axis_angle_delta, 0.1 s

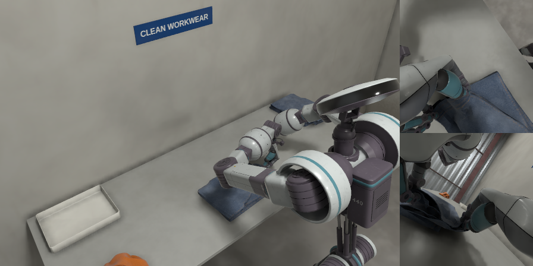R 711 -143 863, 0 71 -70, 0 70 71, 0, tips 19 49 154, 33 60 154, 5 63 155. L 548 -170 869, -1 67 -75, 0 75 67, 0, tips 18 -49 154, 26 -60 154, 5 -63 156. Base. Camera -425 934 2176, 67 -46 -58, -59 -80 -4

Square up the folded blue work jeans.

right position: 0.1 -0.1 0.1; gripper: 0.1; thumb: 0.3 0.5 -0.4; index: -0.3 0.3 -0.1; middle: 0.1 0.7 -0.2
left position: 0.0 -0.1 0.1; thumb: 0.5 -0.4 -0.4; index: 0.3 -0.3 -0.1; middle: 0.1 -0.6 -0.1
base: 0.0 0.0 0.0
